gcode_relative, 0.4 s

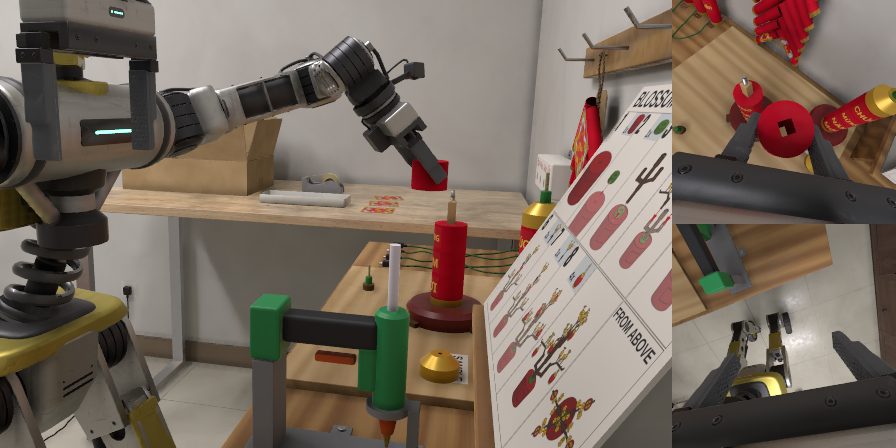R 275 -220 353, 0 0 -100, 0 -100 0, 110. L 479 277 288, 55 36 -76, 55 -83 0, 54. Base. Camera 643 -654 392, -31 93 -20, 95 33 2

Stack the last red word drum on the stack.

T2 G91 G1 X12.2 Y49.0 Z8.1 A0.2 B0.1 C16.5 S51.5
